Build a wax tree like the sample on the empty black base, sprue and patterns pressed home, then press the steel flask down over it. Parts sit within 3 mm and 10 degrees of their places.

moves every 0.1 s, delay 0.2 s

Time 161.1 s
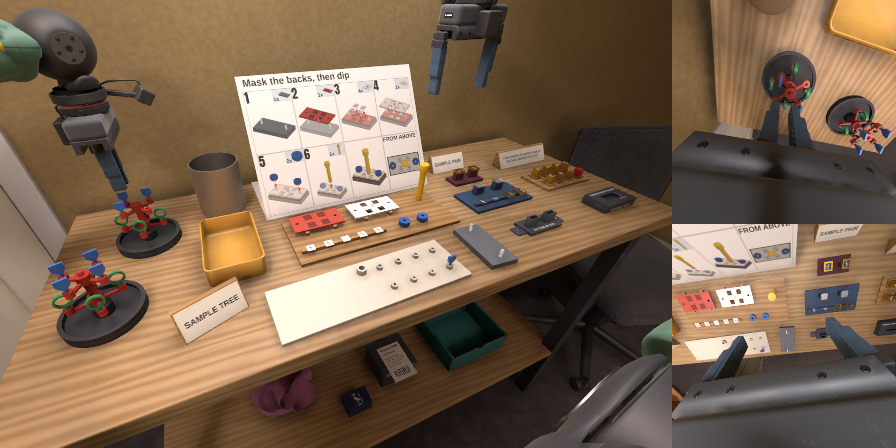C535 R555533406500600500588500547110e651501327 L405564372500600500540500408014e336498266

L550498480e517490517
L549499480e518492518
L550499480e519492519
L549499481e521492521
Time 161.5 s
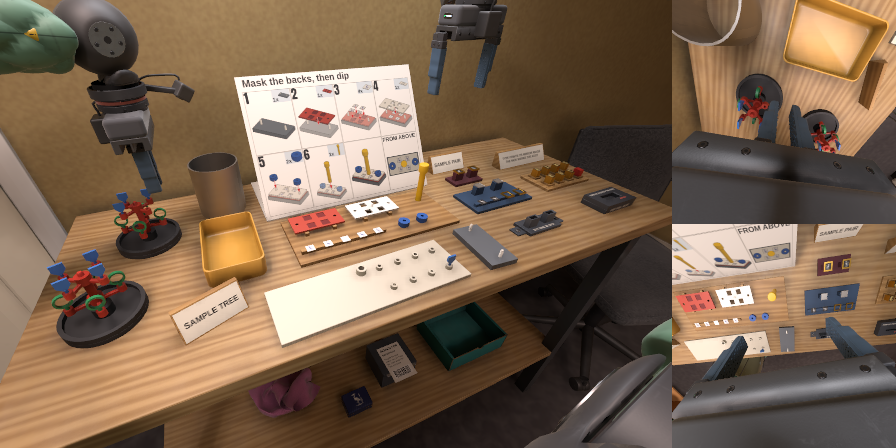C535 R555533406500600500588500547110e651501327 L426563364499600500540501408017e343492271

L551499482e524491523
L551499484e526492524
L552498486e529492526
L551498488e531492526
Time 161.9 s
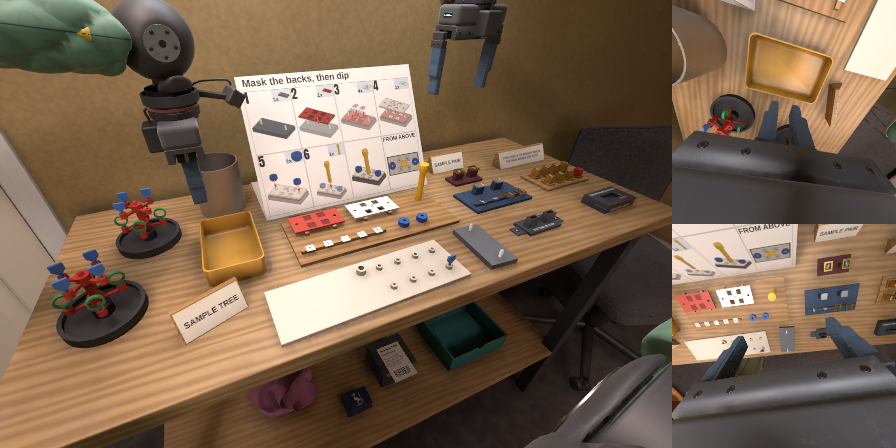C535 R555533406500600500588500547110e651500327 L445563358499600500540501408017e350488277

L552499490e534493528
L552499492e537494529
L552498494500499499500e540495529
L552499496e541496528
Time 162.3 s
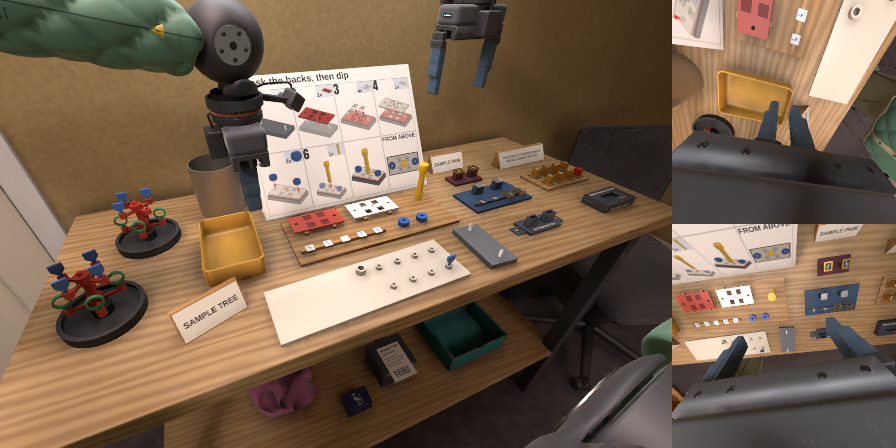C535 R554533406500600500588500547110e651500327 L471563352499600500540500408017e367482289

L554499497e544498528
L554499498e546499527
L553498498
L553498497
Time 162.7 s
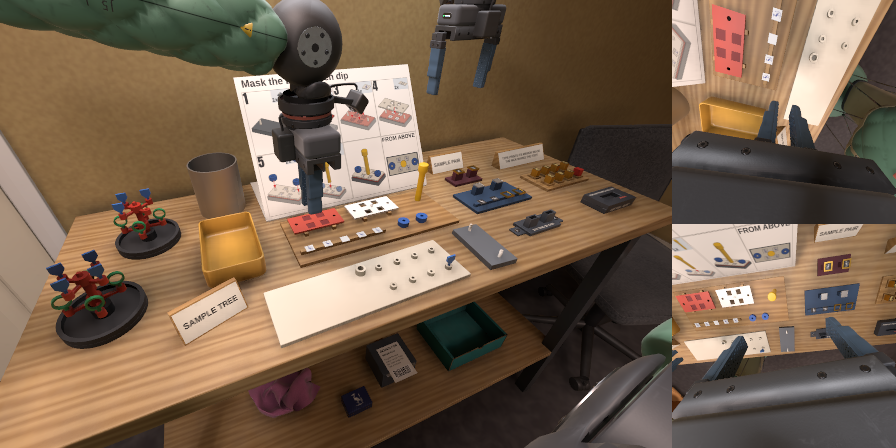C535 R554533406500600500588500547110e650500327 L494563351500600500541500409017e385479299

L553498497
L553499498
L553499498e551502518
L552501498
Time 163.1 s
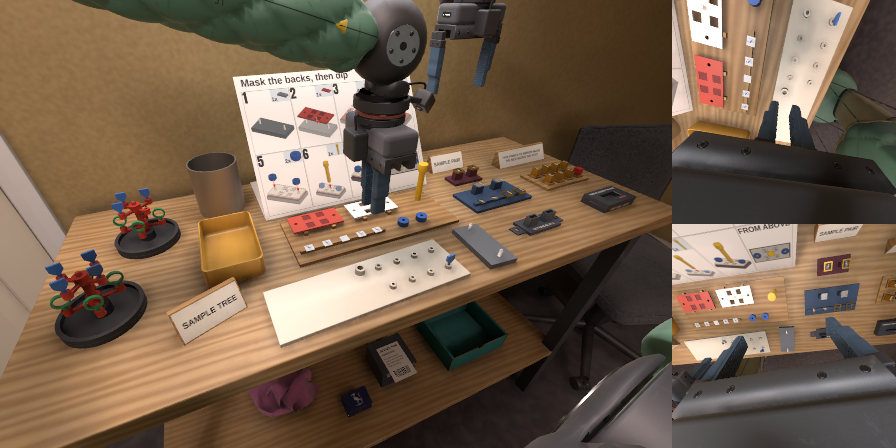C535 R554533406500600500588500547110e650500327 L517563350500600500541500409017e404478307

L551505497
L542518498
L533532498
L517539499
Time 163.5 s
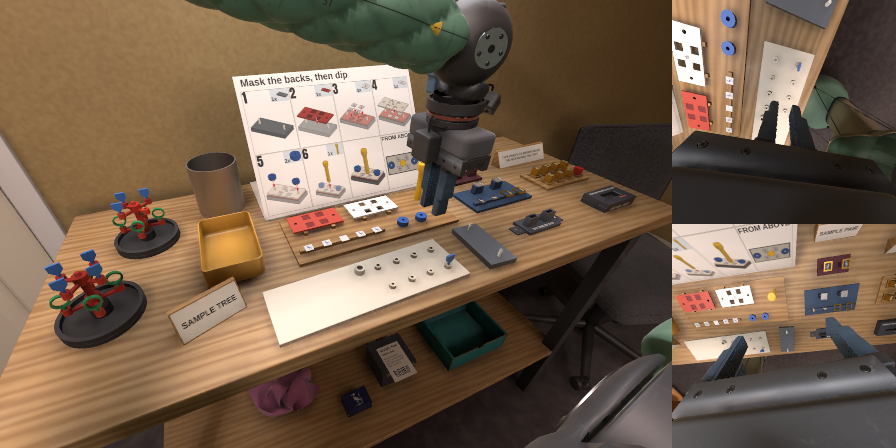C535 R554533406500600500588500547110e649499327 L539565350500600500541500409017e424479313

L505539499
L500528498e510514510
L499519497
L500507498
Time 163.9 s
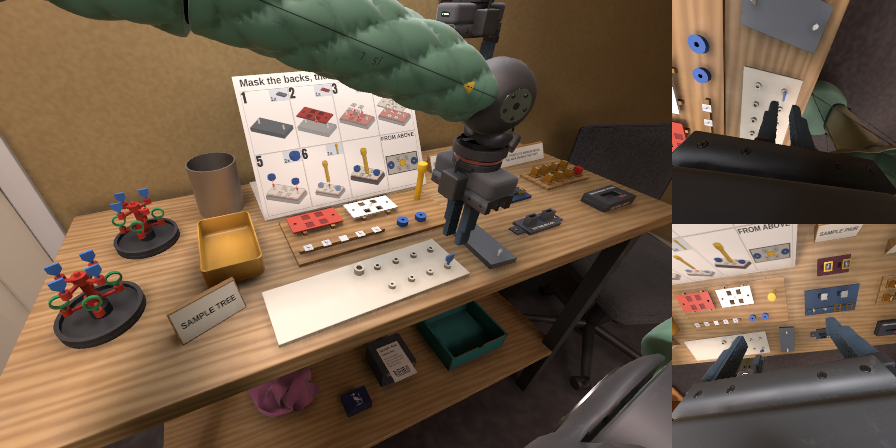C536 R553533406500600500588500547110e649499327 L545582350500600500541500409017e430485317

hold
hold
hold
hold
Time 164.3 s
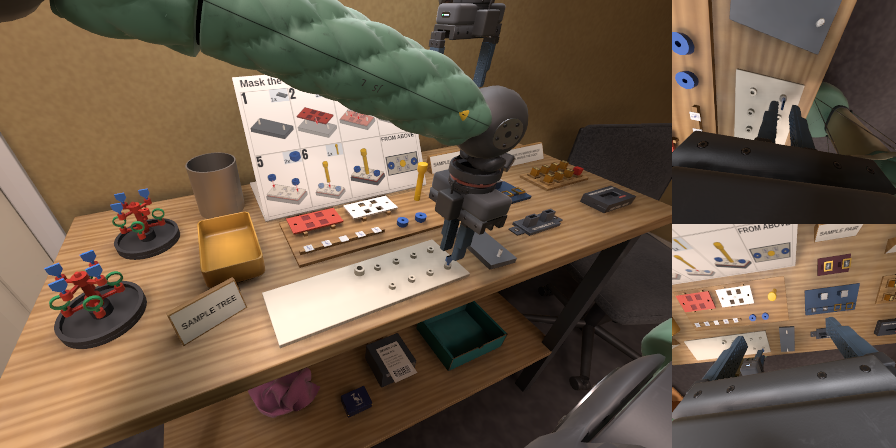C535 R554533406500600500588500547110e649499327 L546586349500600500541500409017e431486318

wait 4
L499503499
L498509499500501500500
L499511499
L500510499
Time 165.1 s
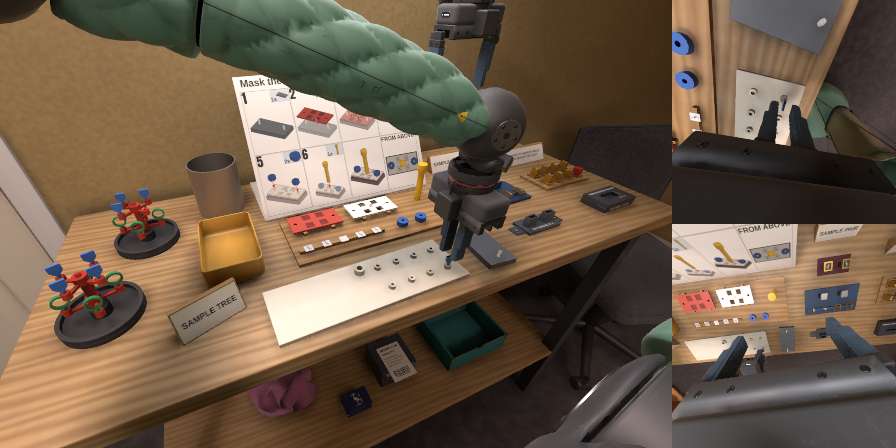C535 R554533406500600500588500547110e649499327 L545588350500600500540500408017e431487318

L500506498
L499502498
hold
L499498499500500500483
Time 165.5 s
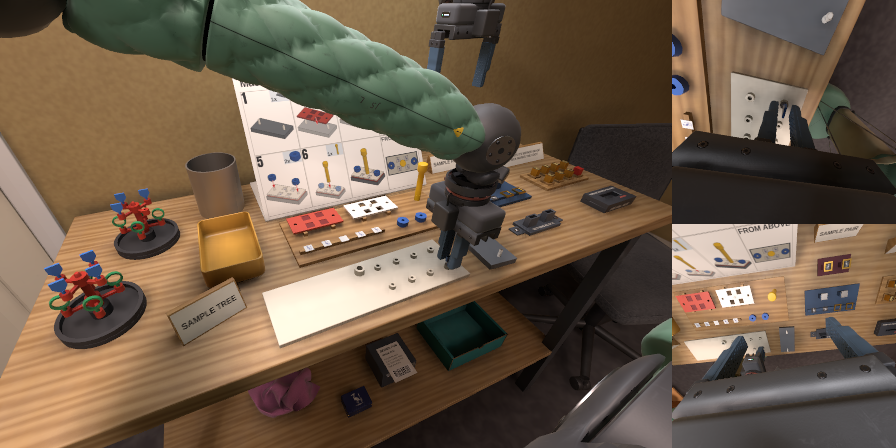C535 R554533406500600500588500547110e649499327 L545591349500600500540500408017e431489319

hold
L500499499
hold
hold
hold
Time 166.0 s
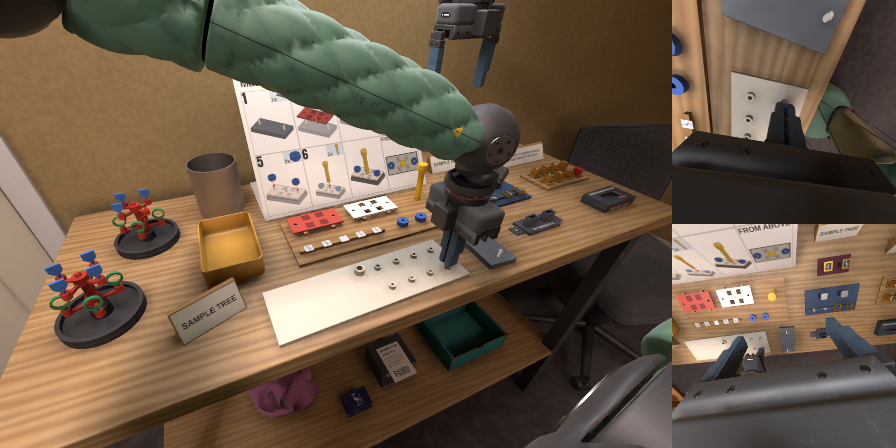C535 R554533406500600500588500547110e649499327 L545591350500600500540500408002e431489319

L500494498
L500488498
L499478499
L499468499
L499456499
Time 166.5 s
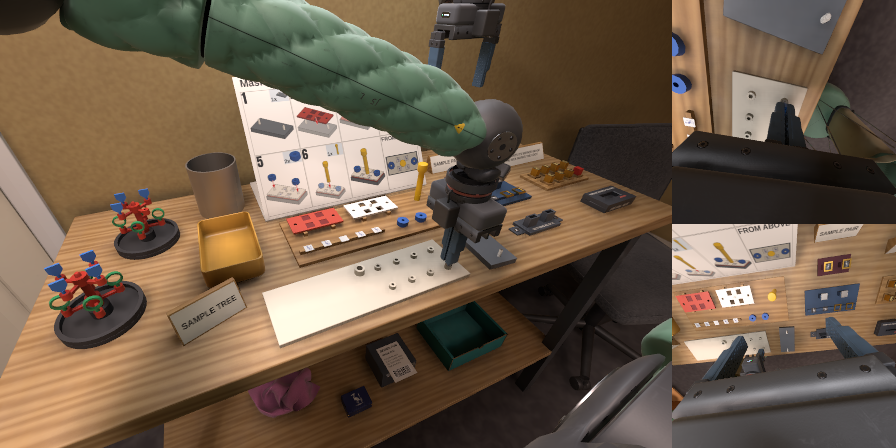C535 R554533406500600500588500547110e649499327 L545588349500600500540500408002e430487318

L497448499
L483453500e486486489
L467463503
L454478505500501500500
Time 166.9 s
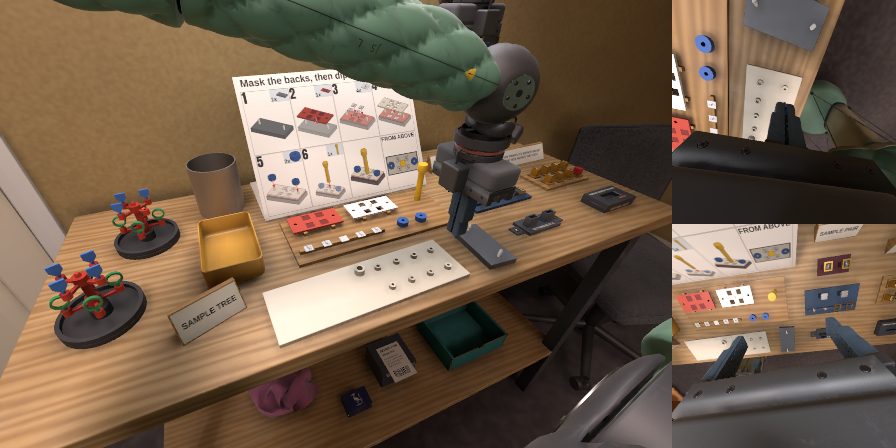C535 R554533406500600500588500547110e649499327 L544569350500600500540500408002e425480313

L447491506
L444498507
L444499507
L445499506e459506489
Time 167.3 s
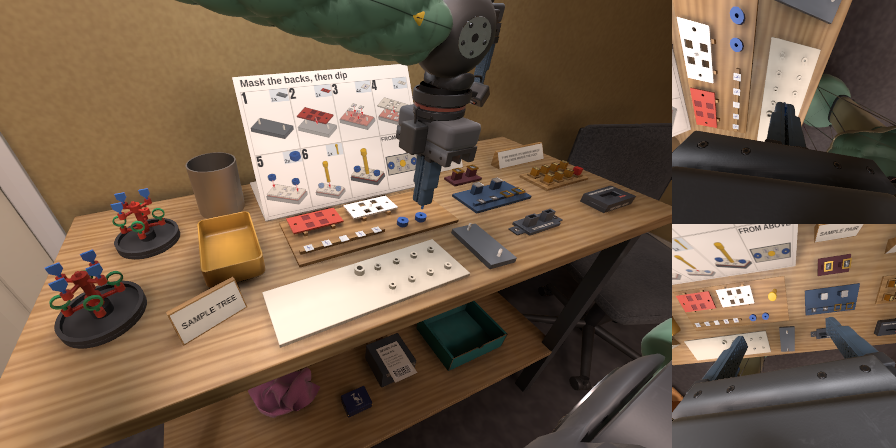C535 R553533406500600500588500547110e649499327 L527561352500600500539500408002e411478309

L445498506e461506487
L445498506e461508487
L443499507
L444499506
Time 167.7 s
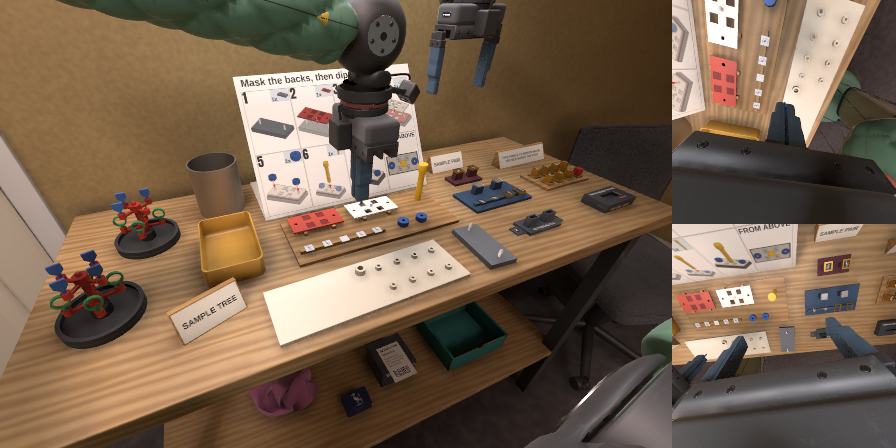C535 R554533406500600500588500547110e650500327 L500561356500600500539500408002e386480301

L445499506
L444498507e466511483
L445498506e468510482
L445498506e468512482
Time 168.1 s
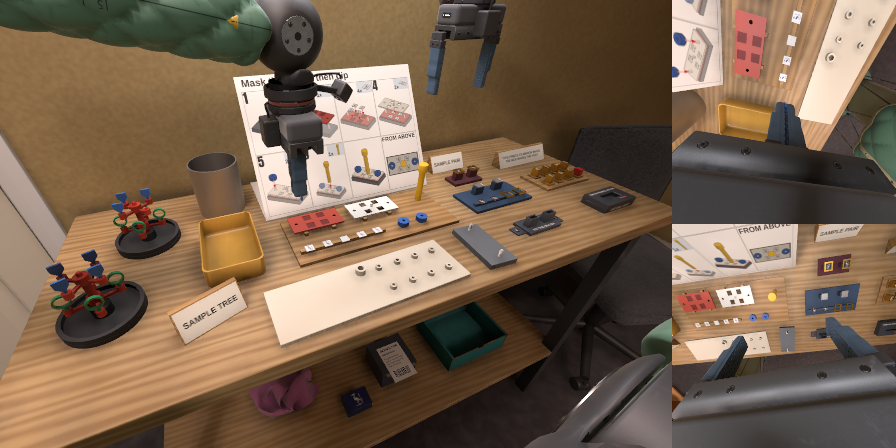C535 R554533406500600500588500547110e650500327 L476562360501600500539500408002e369484292

L444499506e469514482
L443499507e471514482
L445499507e474514483
L446498507e475514483
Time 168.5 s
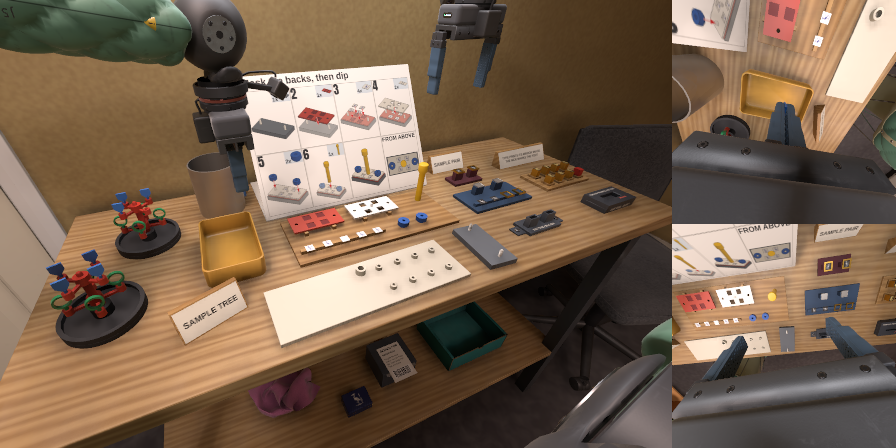C535 R554533406500600500588500547110e651500327 L452561363500600500539500408002e354489282

L445498506e477514483
L445499506e478514483
L446503506e480515485
L452512505e483517490
